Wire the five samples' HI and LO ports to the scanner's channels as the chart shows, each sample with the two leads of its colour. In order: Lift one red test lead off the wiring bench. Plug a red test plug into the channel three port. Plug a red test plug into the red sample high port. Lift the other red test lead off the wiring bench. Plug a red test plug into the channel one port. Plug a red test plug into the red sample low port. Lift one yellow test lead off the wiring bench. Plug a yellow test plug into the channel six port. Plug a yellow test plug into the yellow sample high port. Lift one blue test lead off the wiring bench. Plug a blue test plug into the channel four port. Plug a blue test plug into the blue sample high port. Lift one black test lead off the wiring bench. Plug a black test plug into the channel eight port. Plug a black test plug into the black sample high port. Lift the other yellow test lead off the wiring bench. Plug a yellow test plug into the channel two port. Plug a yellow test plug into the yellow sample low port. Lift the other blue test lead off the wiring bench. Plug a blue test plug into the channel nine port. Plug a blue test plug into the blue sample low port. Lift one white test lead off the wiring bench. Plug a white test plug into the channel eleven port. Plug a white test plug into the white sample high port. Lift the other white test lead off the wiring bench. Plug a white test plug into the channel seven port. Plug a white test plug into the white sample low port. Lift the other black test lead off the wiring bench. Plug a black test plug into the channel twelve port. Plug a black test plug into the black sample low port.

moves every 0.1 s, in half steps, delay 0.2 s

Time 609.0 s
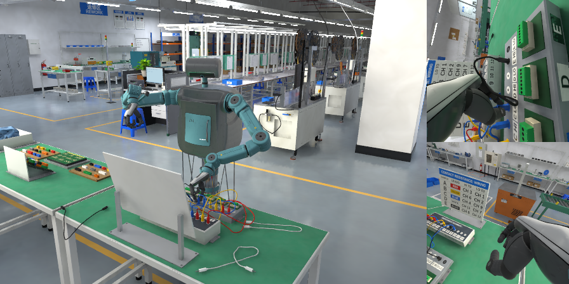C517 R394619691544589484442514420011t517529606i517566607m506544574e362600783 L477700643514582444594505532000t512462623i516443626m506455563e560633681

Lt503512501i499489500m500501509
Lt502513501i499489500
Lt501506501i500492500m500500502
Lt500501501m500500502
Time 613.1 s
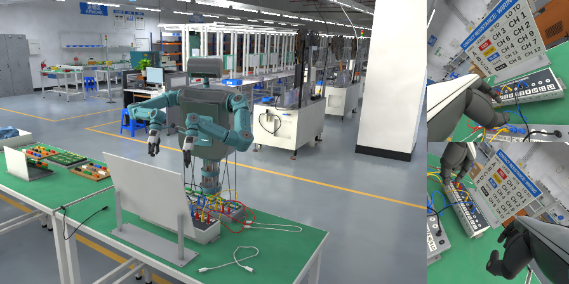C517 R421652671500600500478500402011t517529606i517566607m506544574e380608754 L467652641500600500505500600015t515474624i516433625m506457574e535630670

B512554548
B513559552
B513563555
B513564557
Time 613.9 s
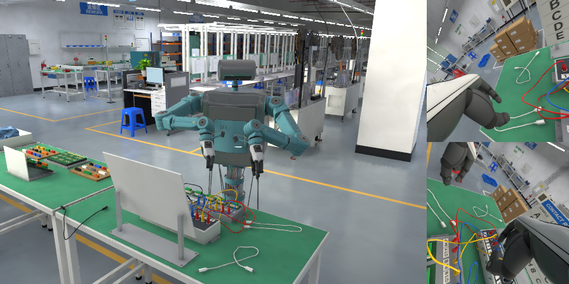C517 R498652621500600500509500400011t517529606i517566607m506544574e430608691 L550652607500600500475500597015t515474624i516433625m506457574e603630656

B510548543
L496498502500500500500 B509540536
B507531528
B505521519
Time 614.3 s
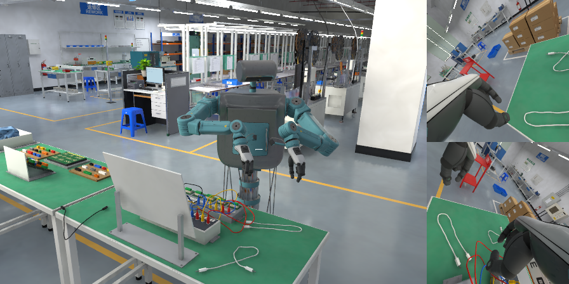C517 R534653608500600500521501402011t517529606i517566607m506544574e462608665 L588653601500600500463500593015t515474624i516433625m506457574e638630657

B503511510
hold
hold
hold
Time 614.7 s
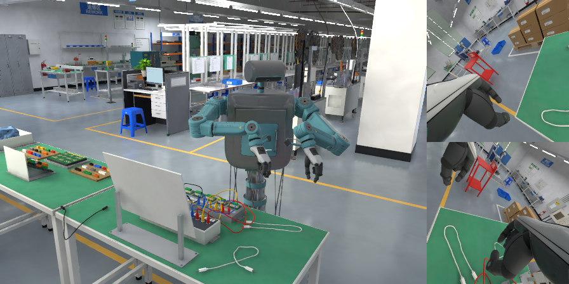C517 R552652604499600500528500404011t517529606i517566607m506544574e477608656 L606652600499600500457500590015t515474624i516433625m506457574e653630659

L502500500
hold
hold
hold
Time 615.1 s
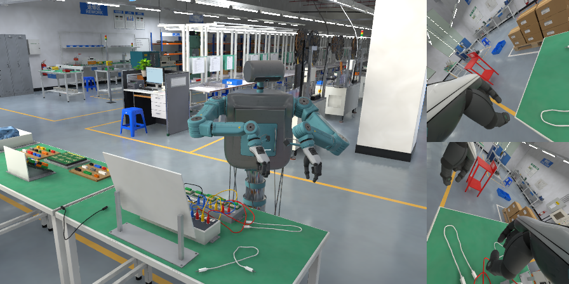C517 R551652604500600500528500404011t517529606i517566607m506544574e476608656 L605652600500600500457500590015t515474624i516433625m506457574e652630659

L488528497t500498500i500502500
L475558493t500492500i500507500
L465580490t500495500i500505500
L461590489t501491498i501509498m500500499
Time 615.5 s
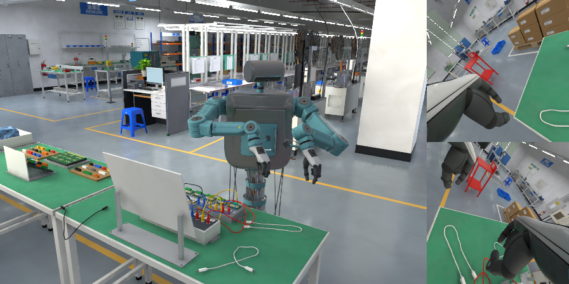C517 R551652604500600500528500404011t517529606i517566607m506544574e476608656 L604656599500600500457500590014t515473624i516434625m506457574e652631659

L459596489t500499500i500501500m499500500
L461598489t499497500i500503500
L465598490t499499501i500501501m500500501e467528510
L469600492t500497500i500503500e467526510
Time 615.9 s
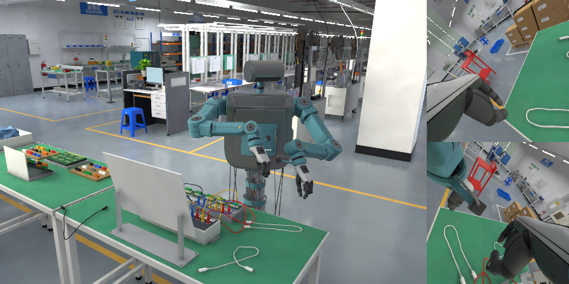C517 R551652604500600500528500404011t517529606i517566607m506544574e476608656 L596675597500600501457499590003t516467624i516440625m506457574e645638661

L475602493t501493498i501506498m501500500e468526512
L482600496t502481493i503519493m500500497
L490582497t500499500i500501500m500499500
L496560498t500491497i501508497m500500498
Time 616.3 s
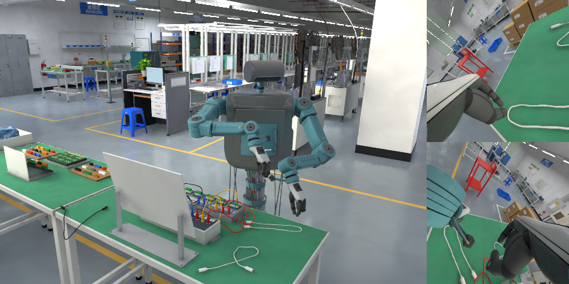C517 R551652604500600500528500404011t517529606i517566607m506544574e476608656 L590694595500600501457500590000t516464624i516443625m506457574e638644663

L498532500t499504502i499495502m500500502
Lt500502501i500498501m500500501
L500502500t500501500i500499500m500500499
Lt500502501i500498501m500500501
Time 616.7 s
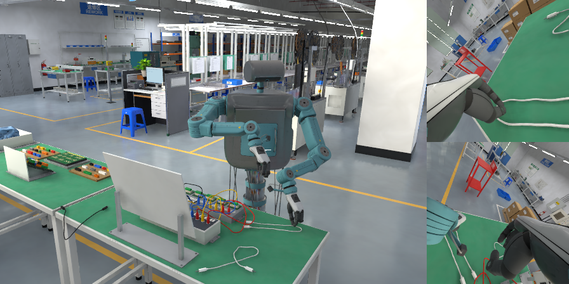C517 R551652604500600500528500404011t517529606i517566607m506544574e476608656 L589707595500600500457500590000t515460623i516446624m506457573e633648665

L502500500m500500501
hold
hold
L500510500
L500520500
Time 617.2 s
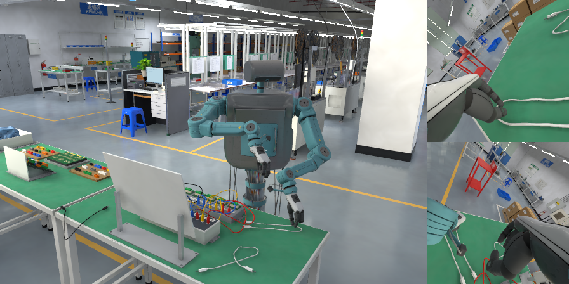C517 R551652604500600500528500404011t517529606i517566607m506544574e476608656 L589707595500600500457500590000t515463625i516443626m506456574e633648665

L500520500
L502514498
L513508494
L525502491
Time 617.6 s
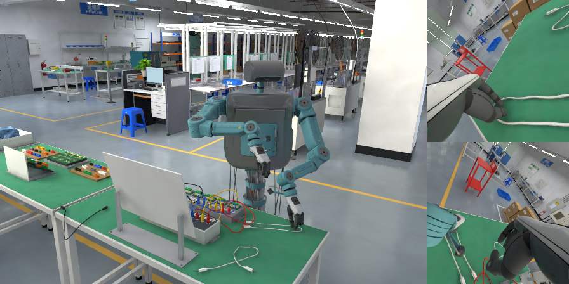C517 R551652604500600500528500404011t517529606i517566607m506544574e476608656 L589710595500600500457500590000t515463625i516443626m506456574e633649665

L538502486i499499500
L542502483
L545502481i499498500
L547502481e525488497
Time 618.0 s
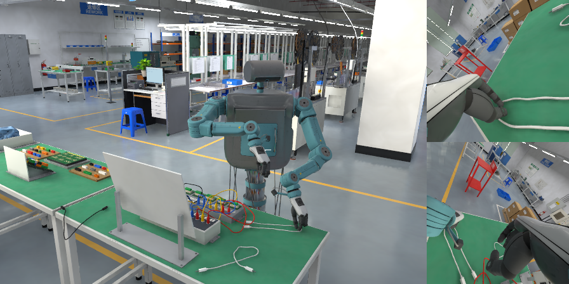C517 R551652604500600500528500404011t517529606i517566607m506544574e476608656 L593711593500600500457500590000t515463625i516444625m506456574e635648666

L547502481e525488497
L547502481e522490499
L545502481e520492498
L544502483t499500499
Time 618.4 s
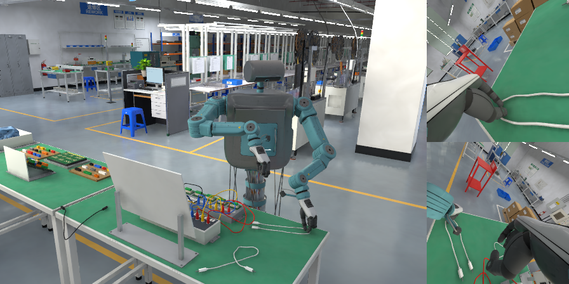C517 R551652604500600500528500404011t517529606i517566607m506544574e476608656 L603711589500600500457500590000t515463625i516443625m506456575e640646665

L536502486
L528502489
L511498495
L500492500t500500501
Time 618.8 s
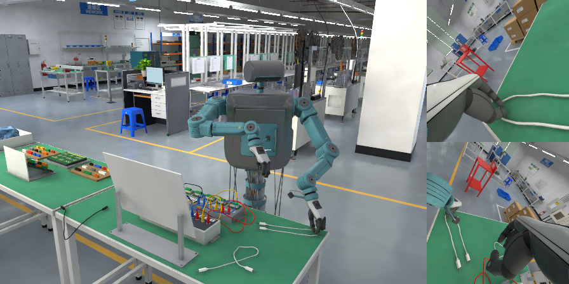C517 R551652604500600500528500404011t517529606i517566607m506544574e476608656 L611711586500600500457500590000t515463624i516444625m506456575e644645665

L492478503
L492466503
L494474501
Li500501500
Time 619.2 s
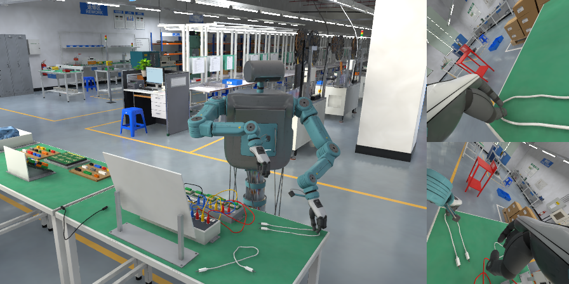C517 R551652604500600500528500404011t517529606i517566607m506544574e476608656 L611708586500600500457500590000t515463625i516443625m506456575e645644665

hold
hold
hold
R498500500500506500500 L498468502t501502500i500498500
R496500502500512500500 L493438505500504496500t500508500i499492500
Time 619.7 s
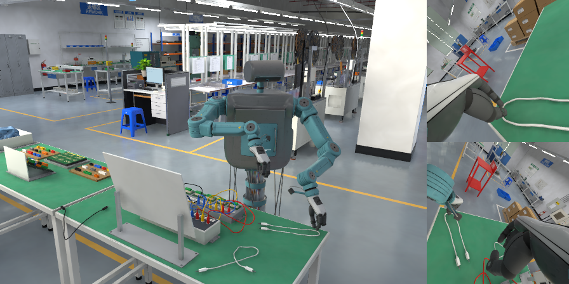C517 R551652604500600500528500404011t517529606i517566607m506544574e476608656 L611706586500600500457500590000t515463625i516444625m506456575e646643665

R492502503500516500500 L489422509499516490500t500511500i499489500
R487502505500520500500 L484424514498526484500e524470489
R479502506500520500500 L477428519498530482500e522470487
R475502507500520500500 L475432521500532480500
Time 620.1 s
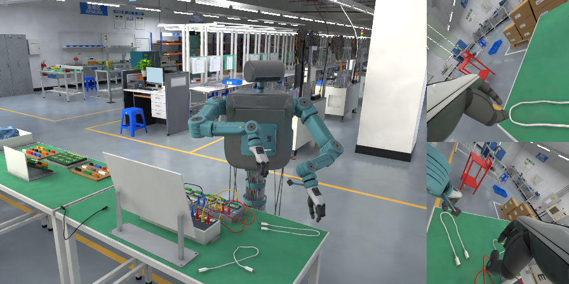C517 R550653604500600500521500402011t517529606i517566607m506544574e477608656 L610695587503600500461502592008t515469625i515437625m506456575e648641664

R471504507500520500500 L473436525500532480500
R469504508500522502500 L471436527498532480500
R467504510500522502500 L468438530498532480500
R467504510500520500500 L468440530500532480500
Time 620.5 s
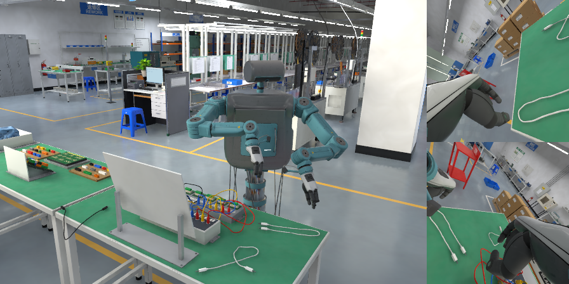C517 R545653605500600500506500400011t517529606i517566607m506544574e475609657 L605680591517599496484507598015t515474625i515433625m506456575e652635662

R467504508500520500500 L468444530500532480500
R469506508500520500500 L468446528498532480500
R473504507500520500500 L468450528498532480500
R475502507502520500500 L471454527500532480500e494470481
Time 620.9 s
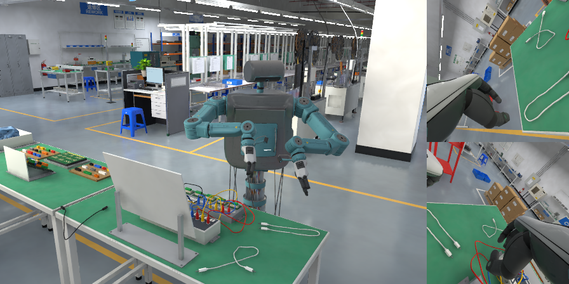C517 R538654607500600500490500400011t517529606i517566607m506544574e472610658 L599667597529595489509509599015t515474625i515433625m506456575e653631659

R479502506502522502500 L475458523500532480500
R485502504500520502500 L479464522498530480500
R494502503500516500500 L484474518498532480500
R498502502500512500500 L486482514498532480500
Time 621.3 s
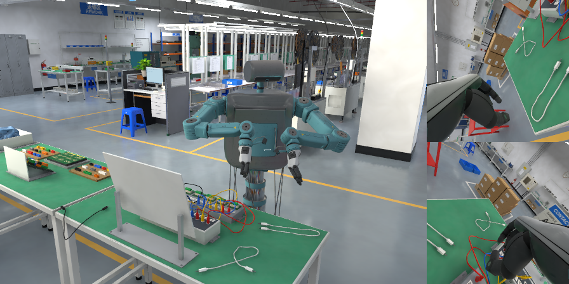C517 R532655609500600500473500404011t517529606i517566607m506544574e470611659 L593656603541589479536506593015t515474625i515433625m506456575e652625655

R498502500 L491490507500526484500
Re500492498 L496496503499518488500
hold
hold
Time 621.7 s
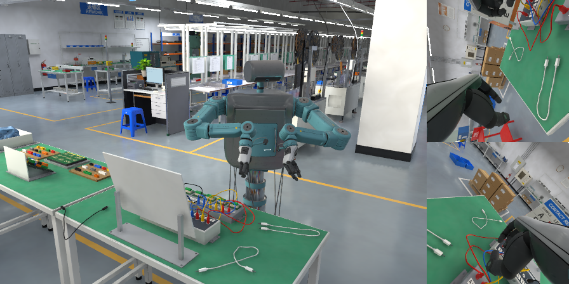C517 R532655609500600500467500406011t517529606i517566607m506544574e471612659 L591653605547583469554501584015t515474625i515433625m506456575e652622654

L500500500
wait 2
B500503498
B501513490
B502527480
B504540471
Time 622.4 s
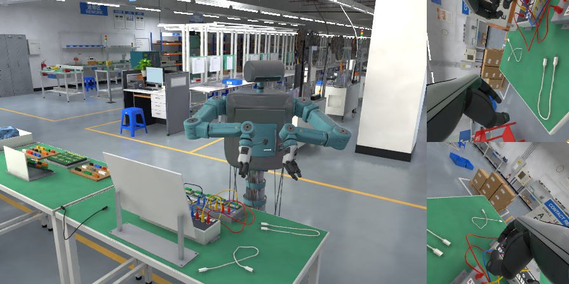C517 R532655609500600500467500406011t517529606i517566607m506544574e471611659 L591652605547582467556500583015t515474625i515433625m506456575e653621654

B505550464
B506556459
L500500500 B507559457
B507559457
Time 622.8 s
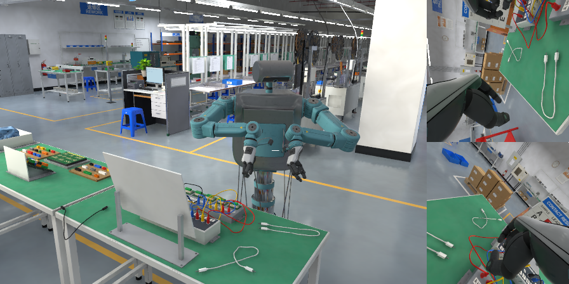C517 R537655609500600500459500409011t517529606i517566607m506544574e481611664 L596652600545582464563500578015t515474625i515433625m506456575e662621644

B506554460
B505546466
B504535474
B502522483
